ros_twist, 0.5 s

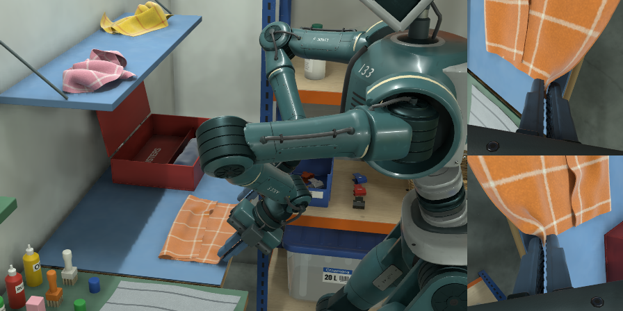R 385 -118 27, 64 0 -77, 77 1 64, 5. L 382 132 29, 66 0 -75, -75 0 -66, 5. Base. Camera 150 1269 799, 17 -89 -42, -98 -19 0

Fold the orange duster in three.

right_twist: {linear: {x: 0.003, y: -0.001, z: 0.005}, angular: {x: 0.00, y: 0.06, z: 0.00}}
right_gripper: {position: 0.000}
left_twist: {linear: {x: 0.003, y: 0.000, z: 0.006}, angular: {x: 0.00, y: 0.06, z: 0.00}}
left_gripper: {position: 0.000}
cmd_vel: {linear: {x: 0.000, y: 0.000}, angular: {z: 0.000}}
